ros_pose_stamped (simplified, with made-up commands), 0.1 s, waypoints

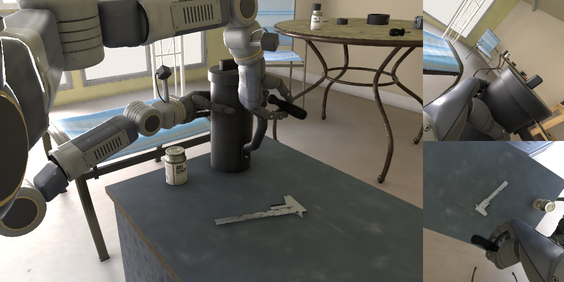R 682 -38 224, 82 -28 -49, -45 20 -87, 15, tips 15 30 124, 22 61 125, 4 60 125, -10 43 56, -22 42 51. L 697 156 179, 81 -57 -13, -57 -82 1, 96, tips 16 14 122, 21 -108 123, 4 -106 126, -13 -105 123, -27 -98 106. Camera 95 -446 467, 61 67 -42, 74 -68 0
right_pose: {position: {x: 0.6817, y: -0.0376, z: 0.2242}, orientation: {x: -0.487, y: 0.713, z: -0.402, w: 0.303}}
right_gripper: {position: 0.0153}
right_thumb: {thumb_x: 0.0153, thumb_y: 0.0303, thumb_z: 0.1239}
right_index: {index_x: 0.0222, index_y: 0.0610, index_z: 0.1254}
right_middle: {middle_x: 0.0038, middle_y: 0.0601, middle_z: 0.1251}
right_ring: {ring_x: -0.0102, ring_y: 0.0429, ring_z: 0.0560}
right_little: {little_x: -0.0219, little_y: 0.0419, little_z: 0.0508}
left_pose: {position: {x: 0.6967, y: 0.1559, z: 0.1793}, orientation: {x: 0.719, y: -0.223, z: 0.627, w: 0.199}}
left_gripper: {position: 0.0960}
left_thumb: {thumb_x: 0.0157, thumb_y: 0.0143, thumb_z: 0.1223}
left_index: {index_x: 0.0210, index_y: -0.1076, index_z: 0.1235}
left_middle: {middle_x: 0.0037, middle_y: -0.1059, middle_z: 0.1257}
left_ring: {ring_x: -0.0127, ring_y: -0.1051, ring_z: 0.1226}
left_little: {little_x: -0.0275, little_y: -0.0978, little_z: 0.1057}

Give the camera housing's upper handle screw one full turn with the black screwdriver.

right_pose: {position: {x: 0.6810, y: -0.0463, z: 0.2242}, orientation: {x: -0.497, y: 0.718, z: -0.389, w: 0.293}}
right_gripper: {position: 0.0009}
right_thumb: {thumb_x: 0.0163, thumb_y: 0.0693, thumb_z: 0.1050}
right_index: {index_x: 0.0208, index_y: 0.0412, index_z: 0.1171}
right_middle: {middle_x: 0.0049, middle_y: 0.0424, middle_z: 0.1160}
right_ring: {ring_x: -0.0096, ring_y: 0.0417, ring_z: 0.0565}
right_little: {little_x: -0.0214, little_y: 0.0414, little_z: 0.0511}
left_pose: {position: {x: 0.6975, y: 0.1589, z: 0.1791}, orientation: {x: 0.721, y: -0.225, z: 0.624, w: 0.199}}
left_gripper: {position: 0.0909}
left_thumb: {thumb_x: 0.0144, thumb_y: -0.0208, thumb_z: 0.1273}
left_index: {index_x: 0.0210, index_y: -0.0966, index_z: 0.1265}
left_middle: {middle_x: 0.0039, middle_y: -0.0912, middle_z: 0.1266}
left_ring: {ring_x: -0.0121, ring_y: -0.0980, ring_z: 0.1238}
left_little: {little_x: -0.0278, little_y: -0.0989, little_z: 0.1052}
